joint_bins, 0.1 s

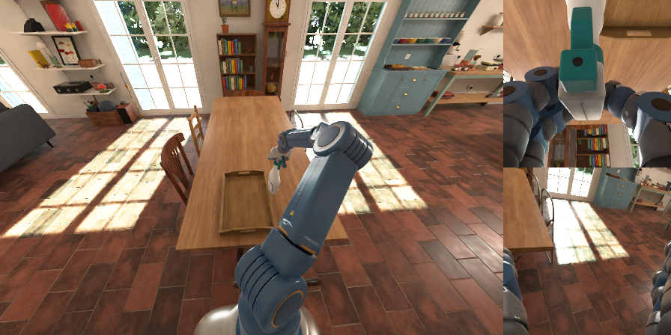R joints 32 29 3 137 83 68 -96, 386 -114 412, 44 90 -7, 89 -42 20, 115, tips 0 -72 116, 15 70 117, -15 70 117. L joints 28 42 -68 88 -127 -28 75, 180 769 341, -4 50 -86, -100 -7 0, 18, tips 0 20 115, 16 -20 117, -15 -20 117. Torso joints 313. Camera -13 84 904, 6 74 -68, 100 -8 0

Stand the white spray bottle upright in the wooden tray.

128 128 128 128 128 128 128 255 128 128 128 128 128 128 128 128 128 139 116 139 136 130 136 113 6 128 128 128 128 128 128 128 128 128 128
